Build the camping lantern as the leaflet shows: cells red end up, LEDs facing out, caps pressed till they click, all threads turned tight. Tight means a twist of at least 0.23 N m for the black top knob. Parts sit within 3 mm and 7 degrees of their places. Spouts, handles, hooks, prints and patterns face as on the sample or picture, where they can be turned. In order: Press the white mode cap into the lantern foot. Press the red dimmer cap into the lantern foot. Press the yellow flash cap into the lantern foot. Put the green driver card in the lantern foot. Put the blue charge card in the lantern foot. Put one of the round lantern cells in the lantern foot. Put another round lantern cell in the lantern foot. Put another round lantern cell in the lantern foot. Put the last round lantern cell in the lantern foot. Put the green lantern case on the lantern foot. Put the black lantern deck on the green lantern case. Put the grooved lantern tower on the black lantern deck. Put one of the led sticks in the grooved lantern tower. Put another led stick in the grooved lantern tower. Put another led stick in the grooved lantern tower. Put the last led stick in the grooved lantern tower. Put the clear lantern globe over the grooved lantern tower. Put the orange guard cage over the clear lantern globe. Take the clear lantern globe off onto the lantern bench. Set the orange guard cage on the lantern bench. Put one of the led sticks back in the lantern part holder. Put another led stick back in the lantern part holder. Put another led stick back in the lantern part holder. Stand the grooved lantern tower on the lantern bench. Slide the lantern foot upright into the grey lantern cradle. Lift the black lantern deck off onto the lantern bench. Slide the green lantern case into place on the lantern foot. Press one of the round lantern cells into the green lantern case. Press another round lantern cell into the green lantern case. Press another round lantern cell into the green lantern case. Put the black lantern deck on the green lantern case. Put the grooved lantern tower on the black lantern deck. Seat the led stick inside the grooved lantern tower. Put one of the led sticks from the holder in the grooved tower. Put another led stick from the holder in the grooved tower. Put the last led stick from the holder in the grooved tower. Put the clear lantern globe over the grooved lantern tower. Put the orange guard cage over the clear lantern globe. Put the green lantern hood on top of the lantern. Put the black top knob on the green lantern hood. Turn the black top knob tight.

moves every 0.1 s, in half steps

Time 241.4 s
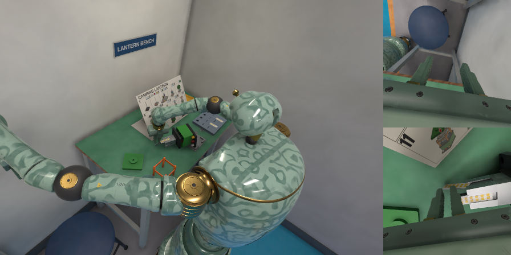C542 R490721447500600505594498534014e558639447 L381670345500600500418500557054e447628318

R500500500502572500500
R502500500500570500500
R502500500500570500500
R502500500502570500500
R502500498502570500500
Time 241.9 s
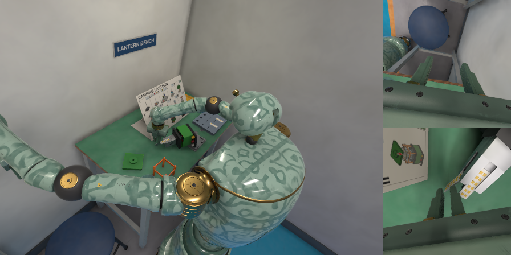C542 R490721447503600504595498468014e556638445 L381670345500600500418500557054e447628318

R500500500502572500500e490492487
R500500500502570500500
R500500498500568500500
R502500498500562498500
R502500498500546498500
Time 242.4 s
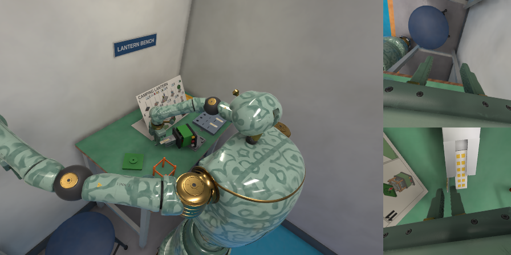C542 R490721447506600501559498419014e554637442 L381670345500600500418500557054e447628318

R500500500500530500500e493490493
R500500500500514500500
R502498500500504500500
hold
hold
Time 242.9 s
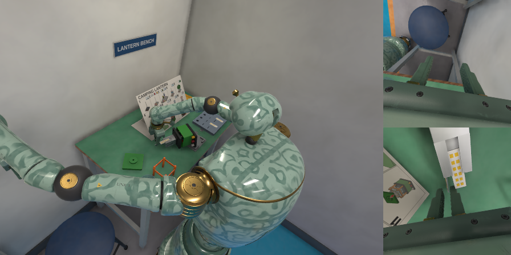C542 R490721447505600500551498414014e553636442 L381670345500600500418500557054e447628318

R500506498502504498500
R500512498502508498500
R502518498501512496500
R502518498499514496500
R502516498499512496500
